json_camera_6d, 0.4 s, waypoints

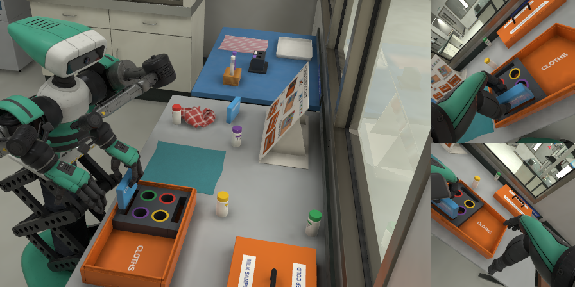R -350 152 1156, -3 83 55, 100 5 -2, 96, tips 15 -12 123, 21 106 124, 4 106 125, -13 107 122, -28 104 102. L -273 118 1389, -4 83 56, -99 -12 10, 16, tips 15 -28 124, 24 -59 125, 6 -60 125, -10 -43 56, -22 -42 51. Base. Camera 1014, 4 -83 -55
{"right": {"position": [-0.350, 0.152, 1.156], "rotation": [0.047, -0.553, 0.832, 0.998, 0.053, -0.021], "gripper": 0.096, "thumb": [0.015, -0.012, 0.123], "index": [0.021, 0.106, 0.124], "middle": [0.004, 0.106, 0.125], "ring": [-0.013, 0.107, 0.122], "little": [-0.028, 0.104, 0.102]}, "left": {"position": [-0.273, 0.118, 1.389], "rotation": [-0.152, 0.547, -0.823, -0.987, -0.122, 0.102], "gripper": 0.016, "thumb": [0.015, -0.028, 0.124], "index": [0.024, -0.059, 0.125], "middle": [0.006, -0.060, 0.125], "ring": [-0.010, -0.043, 0.056], "little": [-0.022, -0.042, 0.051]}, "base": [0.000, 0.000, 0.000]}

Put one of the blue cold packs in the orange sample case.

{"right": {"position": [-0.350, 0.151, 1.157], "rotation": [0.047, -0.553, 0.832, 0.998, 0.053, -0.021], "gripper": 0.096, "thumb": [0.015, -0.012, 0.123], "index": [0.021, 0.106, 0.124], "middle": [0.004, 0.106, 0.125], "ring": [-0.013, 0.107, 0.122], "little": [-0.028, 0.104, 0.102]}, "left": {"position": [-0.272, 0.127, 1.399], "rotation": [-0.136, 0.564, -0.814, -0.989, -0.126, 0.078], "gripper": 0.001, "thumb": [0.017, -0.056, 0.114], "index": [0.021, -0.044, 0.119], "middle": [0.005, -0.047, 0.119], "ring": [-0.010, -0.043, 0.056], "little": [-0.021, -0.042, 0.051]}, "base": [0.000, 0.000, 0.000]}
